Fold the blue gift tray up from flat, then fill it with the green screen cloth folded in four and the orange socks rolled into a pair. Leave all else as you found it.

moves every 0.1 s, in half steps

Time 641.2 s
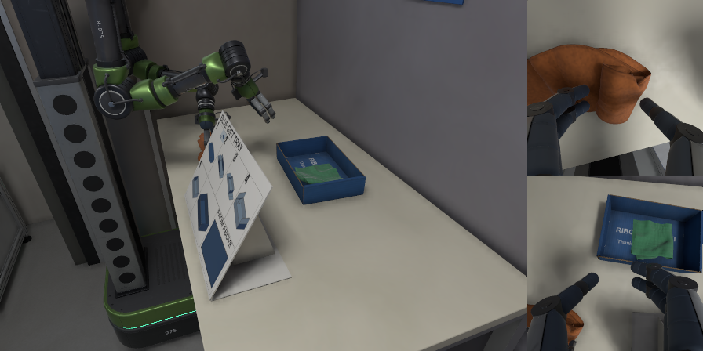C532 R497606514547587516545491411042t500470645i512529647m488529646e396577485 L446646533500599490504490401067t500542645i512458647m488459646e368578592

L496500520533500501500
L497498522530498502500
L495496523526498502500
L496496526520496500500
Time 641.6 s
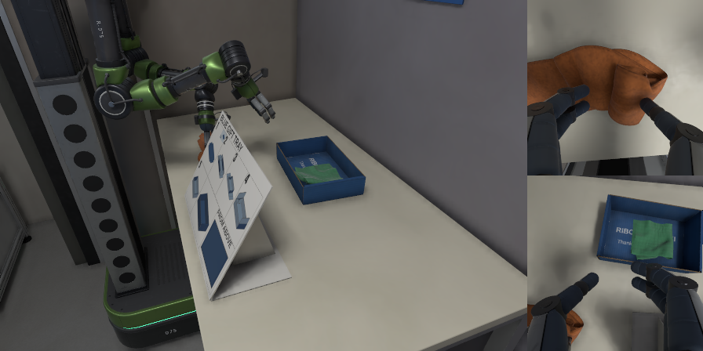C532 R497606514547587516545491411042t500470645i512529647m488529646e396577485 L446646537499600506505506400067t500542645i512458647m488459646e370578592

L494496527512496501500
L492498527508494500500
L492498527504494501500
L494498527504494501500
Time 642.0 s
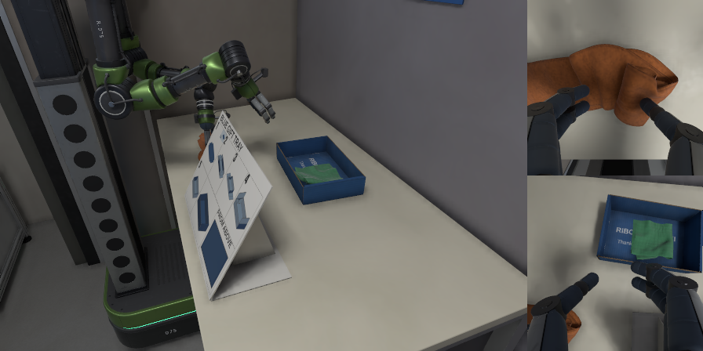C532 R497606514547587516545491411042t500470645i512529647m488529646e396577485 L445646541499599510508510401067t500542645i512458647m488459646e368578592

L494498527504494501500
L494500527504494501500
L492500527502494500500
L492500527502494498500
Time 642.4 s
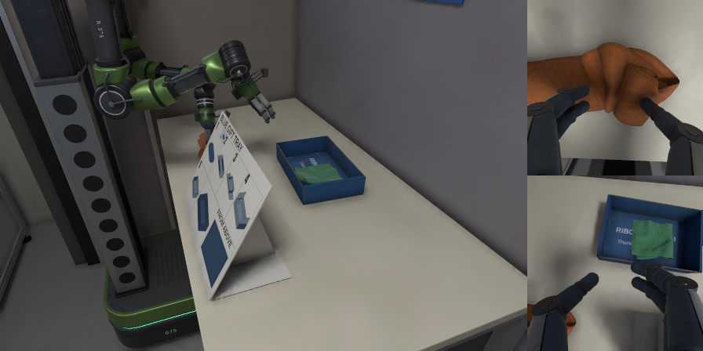C532 R497606514547587516545491411042t500470645i512529647m488529646e396577485 L444646546498599512511512401067t500542645i512458647m488459646e366578593

L492500527502494498500
L494500527502494498500
L492500527500494500500
L492500529500494500500
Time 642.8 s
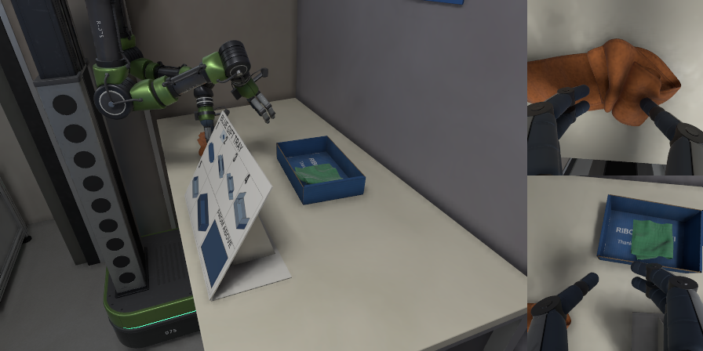C532 R497606514547587516545491411042t500470645i512529647m488529646e396577485 L443646550498599512514512402067t500542645i512458647m488459646e364577594

L492500529500494500500
L492500527500494500500
L493500525500494500500
L493500521500494500500
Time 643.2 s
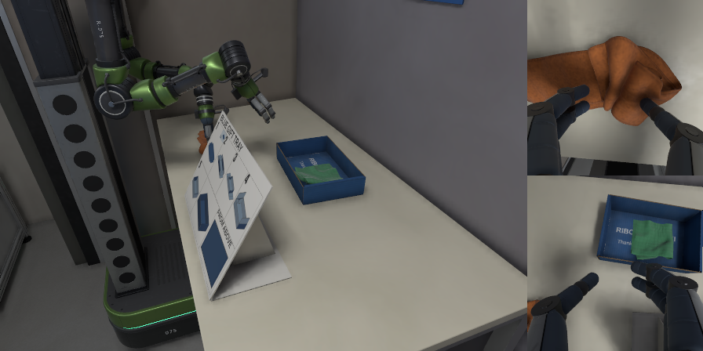C532 R497606514547587516545491411042t500470645i512529647m488529646e396577485 L443646554497599512517512402067t500542645i512458647m488459646e361577595

L495498515
hold
hold
L498500502
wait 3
